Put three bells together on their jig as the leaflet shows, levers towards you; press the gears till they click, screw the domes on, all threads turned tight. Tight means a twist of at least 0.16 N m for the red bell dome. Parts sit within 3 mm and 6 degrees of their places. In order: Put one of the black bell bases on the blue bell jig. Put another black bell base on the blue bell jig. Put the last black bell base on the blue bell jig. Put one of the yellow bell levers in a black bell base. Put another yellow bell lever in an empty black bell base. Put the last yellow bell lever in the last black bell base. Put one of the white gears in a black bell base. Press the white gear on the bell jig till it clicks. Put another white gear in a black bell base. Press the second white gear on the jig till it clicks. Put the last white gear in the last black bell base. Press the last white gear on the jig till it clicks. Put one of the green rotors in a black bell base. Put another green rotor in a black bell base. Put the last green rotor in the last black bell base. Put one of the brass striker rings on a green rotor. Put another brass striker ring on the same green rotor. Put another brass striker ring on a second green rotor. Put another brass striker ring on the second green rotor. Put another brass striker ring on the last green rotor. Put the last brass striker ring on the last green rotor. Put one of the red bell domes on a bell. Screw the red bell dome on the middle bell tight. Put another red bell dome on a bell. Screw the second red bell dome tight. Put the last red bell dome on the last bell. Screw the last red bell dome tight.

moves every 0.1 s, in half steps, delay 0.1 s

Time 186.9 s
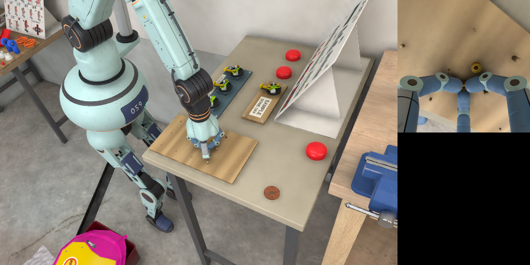C546 R478688410501600500587500450007t500489632i510506632m490506632e444552443

R500498500
R500494500
R500488500
R499476502
R499466506500494500500
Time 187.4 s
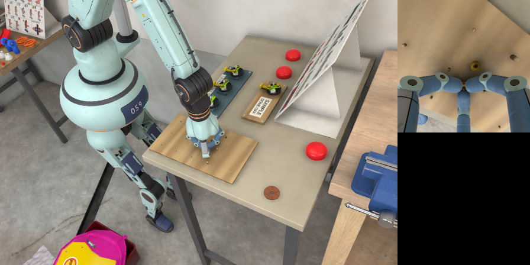C546 R478686410501600500587500450007t500489632i510506632m490506632e442550444

R503458526500476500500
R505452549500454500500
R506454571500428500500
R504462584502408501500
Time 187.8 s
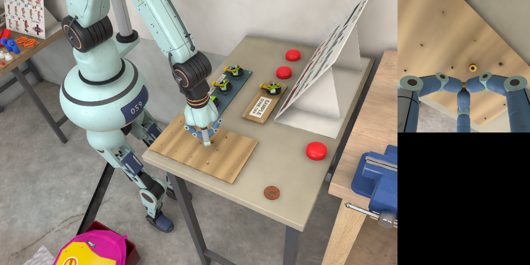C546 R479675420501600500598499482007t500489632i510506632m490506632e438542453

R505468591502400501500
R507476592502400501500
R507482592502400501500
R506488589502406501500
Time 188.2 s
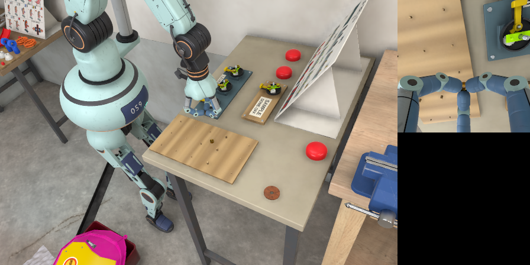C546 R480669440500600500583500555007t500489632i510506632m490506632e435536464

R506498580502426501500
R506508567500448500500
R504516542503470499500
R500518518503488499500
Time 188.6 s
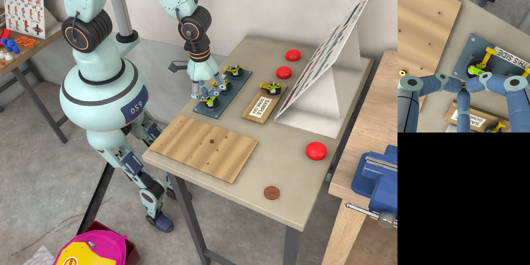C546 R481670454500600500553500585007t500489632i510506632m490506632e435535469

R500512504
hold
R500500500
hold
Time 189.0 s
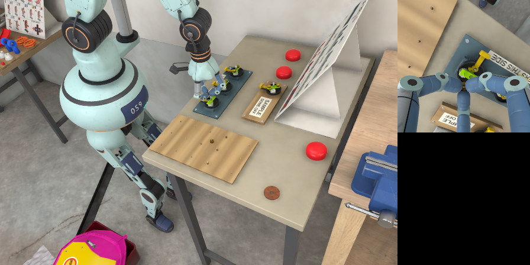C546 R481672455500600501552499586007t500489632i510506632m490506632e437535469

hold
R500504500
R500508500
R500510500
R500512500
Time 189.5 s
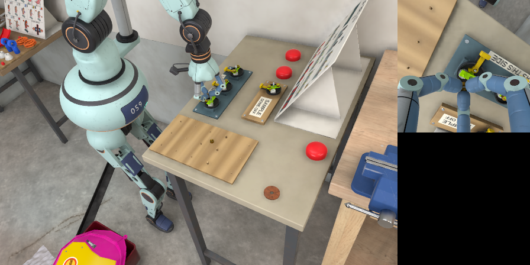C546 R481673455500600501552499585007t500489632i510506632m490506632e438536469

R500512500
R502510501
R502510501
R500510500
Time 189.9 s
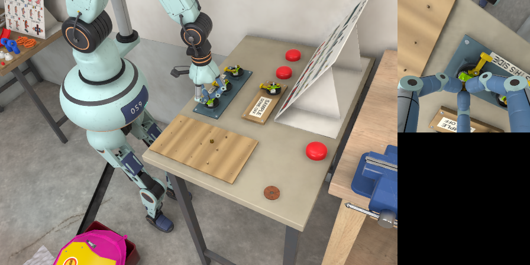C546 R481676455500600501552499585007t500489632i510506632m490506632e440537468

R500510500
R500510500
R500510500
R500510500i486491488m514493489
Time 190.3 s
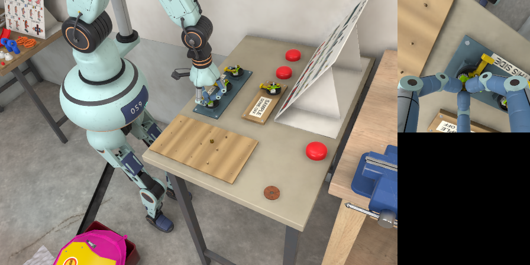C546 R481678455500600501552499585007t500489632i510506632m490506632e441538468

R500510500
R500510500
hold
R500502500
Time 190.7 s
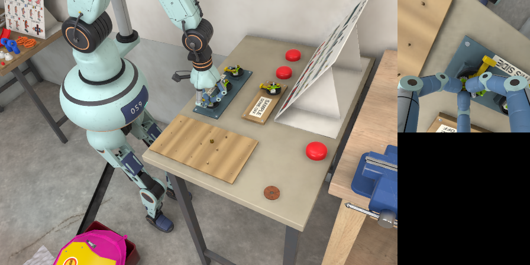C546 R481680455500600501552499585007t500489632i510506632m490506632e443539467

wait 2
Rt500505497i492495495m507496495
Rt500500499i499500500m501500500
Rt500498500i502501500m498501500
Rt500495500i504502500m496502500
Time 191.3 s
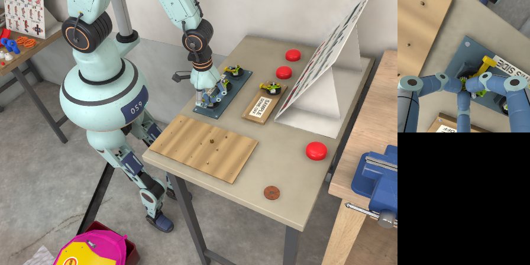C546 R481680455500600501552499585007t500489632i510506632m490506632e443539467

hold
Rt500496500i503502500m497502500
Rt500498501m498501501
Ri502501501m498501501
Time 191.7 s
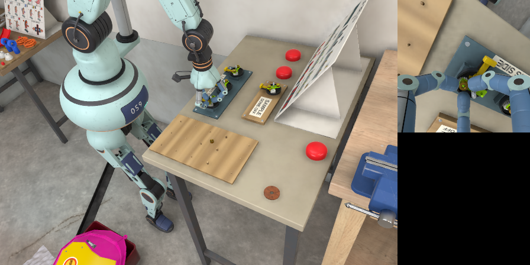C546 R481680455500600501552499585018t500483633i515508632m485508632e443540467

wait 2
R500492500
R500484500500502500500
R498476499
R500470496
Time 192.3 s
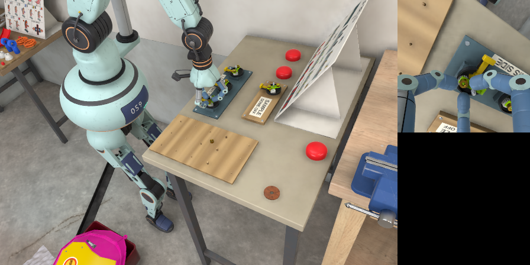C546 R481677455500600501553499585019t500483633i515509633m485509633e440538468

R501462476500502500500
R501460452500504500500
R500478422500508500500
R501500396500512500500
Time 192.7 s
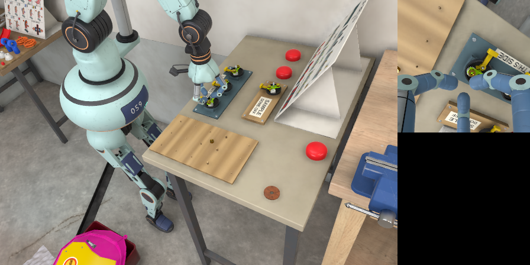C546 R481669445501600501555499583019t500483633i515509633m485509633e435535466

R503518388499514502500
R501528392499512502500
R500536413498510499500
R500540436498508499500
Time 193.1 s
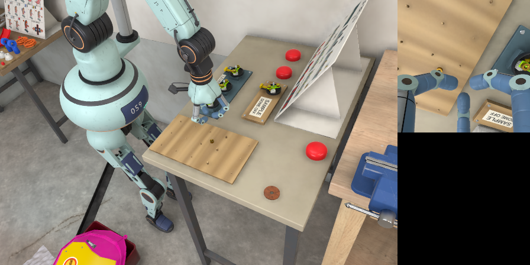C546 R482675422500600501563499578019t500483633i515509633m485508633e440542453

R500534462
R501524485
R500514496
hold
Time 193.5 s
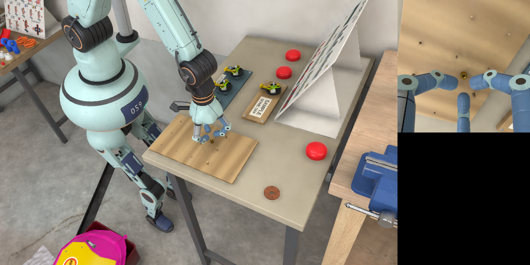C546 R482680417500600501564499577019t500483633i515509633m485508633e442547449

hold
hold
R502510501
R502520501
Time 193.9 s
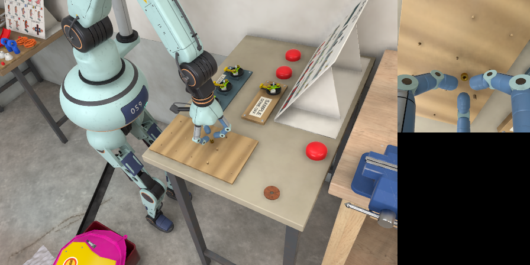C546 R482682417500600501564499577019t500483633i515509633m485508633e443547449

R502526501
R500524500
R500520500
R500514500
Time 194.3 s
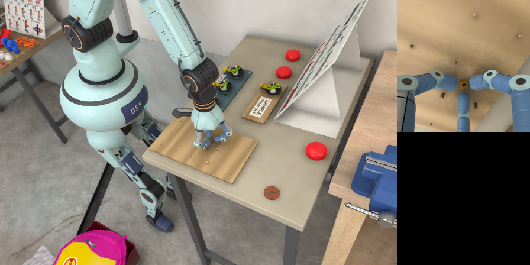C546 R482687417500600501564499577019t500483633i515509633m485508633e445550447

hold
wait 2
R500502500
R500504500498498499500
R500500500500500500500
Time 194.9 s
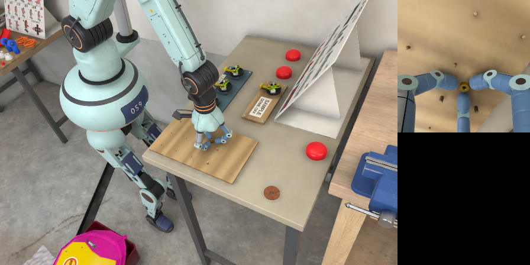C546 R482688417500600500564500577019t500483632i515509633m485508632e446551446

hold
hold
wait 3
Rt500504500i497498500m503498500
Rt500505500i495497500m504498500
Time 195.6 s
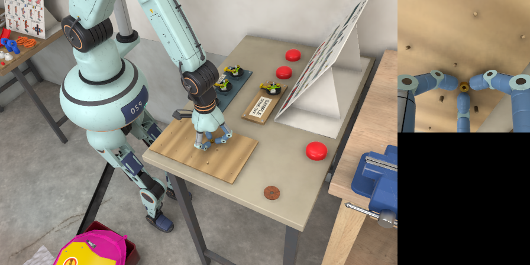C546 R482688417500600501564499577018t500484633i515508633m485508633e446551446

R500502500t500505500m504498500
Rt500504500i495497500m505498500
Rt500504500i498499500m504498500
Rt500502498i496498497m504498497
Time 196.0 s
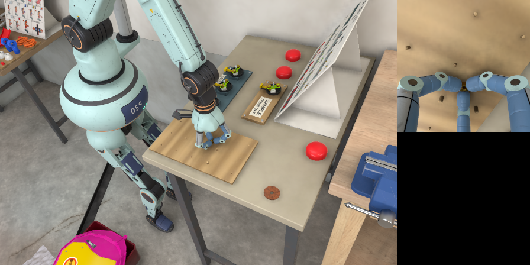C546 R482687417500600501564499577008t500489633i511506633m489506633e446551446

Rt500506495i490494492m509495492
R500502500t500510491i485491486m514492487
hold
hold
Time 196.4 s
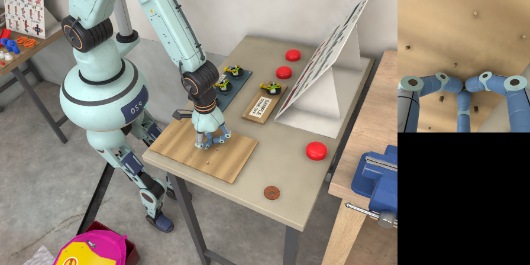C546 R482688417500600501564499577007t500489632i510506632m490506632e446551446

R500494500t500510493
R500484500
R499472502
R500462509500504500500
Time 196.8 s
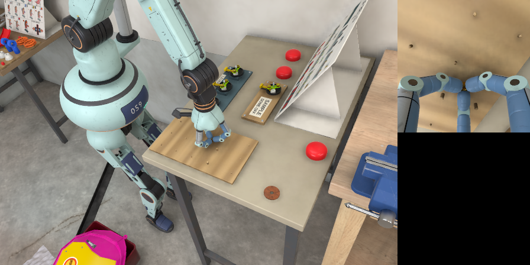C546 R482684417500600501564499577007t500489632i510506632m490506632e444549448

R503452535498520499500
R505448564500538500500
R504450593500558500500
R507458610500570500500
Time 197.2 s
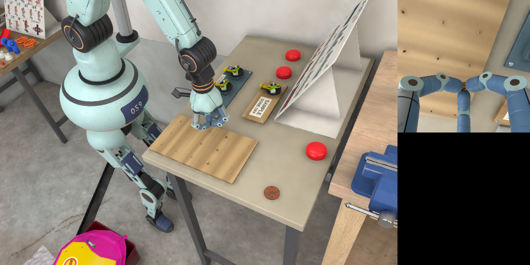C546 R483672433501600499586500551007t500489632i510506632m490506632e439540458

R509468615502574501500
R509476615502574501500
R508492599502558501500
R506508580502540501500
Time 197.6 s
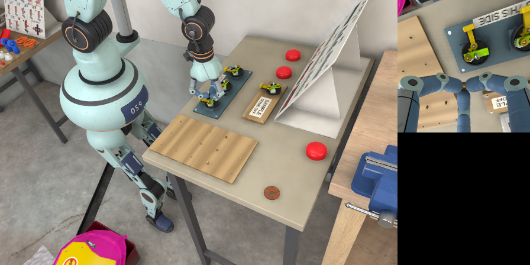C546 R484668454500600499600500508007t500489632i510506632m490506632e435534470

R503518550503522499500
R502520523503508499500
R501514507
hold
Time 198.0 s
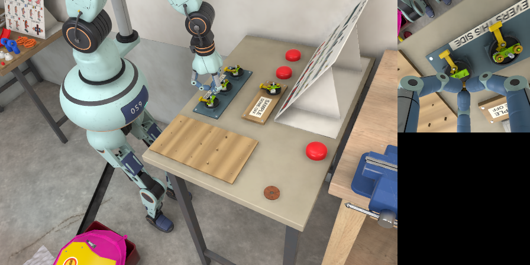C546 R485672462500600500600500498007t500489632i510506632m490506632e438536472

hold
hold
R500502500
R500508500
R500512500
